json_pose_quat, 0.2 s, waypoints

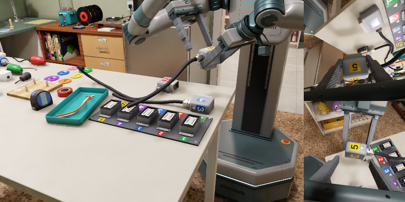R 536 -126 199, 23 52 -82, 92 -40 0, 90. L 565 -61 152, -29 -65 -71, 92 -40 -1, 72. Camera 1422 221 436, -76 -48 -44, -51 86 -4
{"right": {"position": [0.536, -0.126, 0.199], "rotation": [0.164, -0.799, -0.521, -0.250], "gripper": 0.090}, "left": {"position": [0.565, -0.061, 0.152], "rotation": [0.206, 0.773, 0.506, -0.324], "gripper": 0.072}}

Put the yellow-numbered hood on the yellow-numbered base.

{"right": {"position": [0.549, -0.096, 0.152], "rotation": [0.162, -0.800, -0.520, -0.253]}, "left": {"position": [0.566, -0.060, 0.153], "rotation": [0.206, 0.774, 0.504, -0.322], "gripper": 0.062}}
